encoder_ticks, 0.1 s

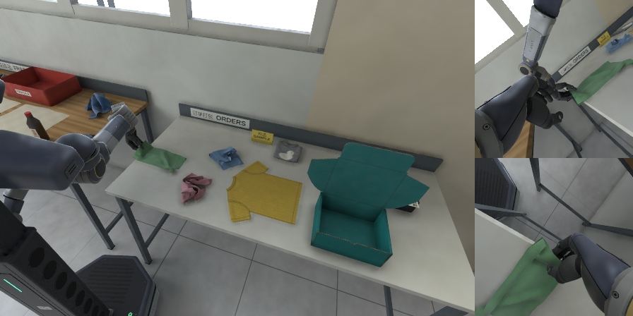R joints -1 87 -123 29 -71 81 140, 583 -159 33, -28 -71 -64, 24 60 -77, 9, tips 16 36 123, 21 58 124, 4 61 125, -12 58 122, -28 60 109. L joints -98 1 74 121 17 -51 -16, 449 -25 132, 45 -35 -82, -65 50 -57, 31, tips 15 -24 124, 21 -70 125, 4 -69 125, -13 -70 122, -28 -72 109. Torso joints 546. Base. Camera -472 -696 923, 75 -1 -66, 2 -100 4
2042,3033,645,2380,1244,2970,3640,9,16,36,123,21,58,124,4,61,125,-12,58,122,-28,60,109,937,2060,2891,3420,2242,1467,1861,31,15,-24,124,21,-70,125,4,-69,125,-13,-70,122,-28,-72,109,546,0,0,2048

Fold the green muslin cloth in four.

2037,3030,645,2373,1244,2970,3638,18,15,30,124,21,63,125,4,63,125,-12,64,122,-28,65,109,937,2060,2891,3420,2242,1467,1861,31,15,-24,124,21,-70,125,4,-70,126,-13,-70,122,-28,-72,109,546,0,0,2048
